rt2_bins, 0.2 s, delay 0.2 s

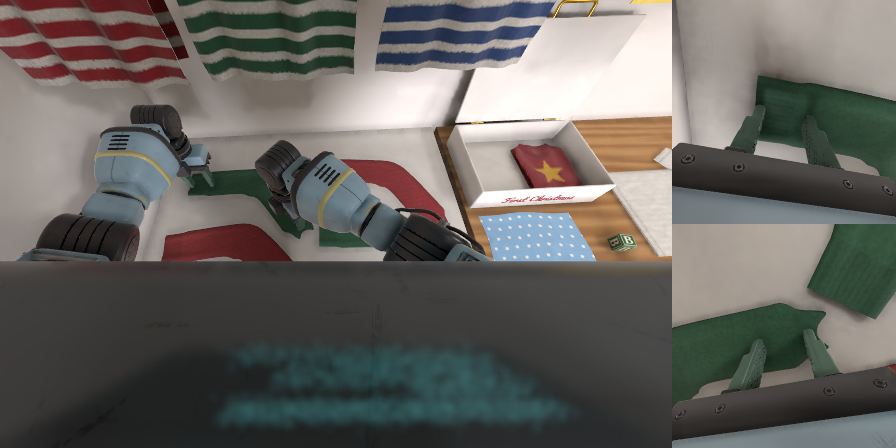R 470 109 134, 0 0 -100, -79 -62 0, 46. L 589 384 133, 0 1 -100, 7 -100 -1, 46. Base. Head 0 62. Camera 135 0 728, 47 0 -88, 0 -100 0

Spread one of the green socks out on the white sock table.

0 128 128 126 128 128 128 148 129 128 126 128 128 128 149 128 128 128 128 128
